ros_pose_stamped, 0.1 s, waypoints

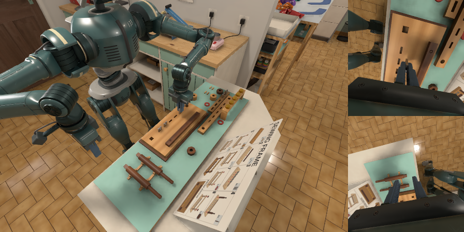R 372 -370 242, 0 0 -100, -100 0 0, 34. L 401 55 102, 1 0 -100, 100 -1 1, 5. Base. Camera 762 -433 712, -43 52 -74, 78 62 -2
right_pose: {position: {x: 0.3723, y: -0.3699, z: 0.2420}, orientation: {x: 0.706, y: -0.708, z: 0.002, w: 0.000}}
right_gripper: {position: 0.0340}
left_pose: {position: {x: 0.4005, y: 0.0553, z: 0.1025}, orientation: {x: 0.710, y: 0.705, z: 0.003, w: 0.001}}
left_gripper: {position: 0.0054}
base: {forward: 0.0000, left: 0.0000, turn_left: 0.000}

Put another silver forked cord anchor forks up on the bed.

right_pose: {position: {x: 0.3729, y: -0.3690, z: 0.2414}, orientation: {x: 0.706, y: -0.709, z: 0.002, w: 0.000}}
left_pose: {position: {x: 0.3812, y: 0.0059, z: 0.0984}, orientation: {x: 0.706, y: 0.708, z: -0.002, w: -0.002}}
left_gripper: {position: 0.0004}
base: {forward: -0.0003, left: -0.0002, turn_left: 0.000}
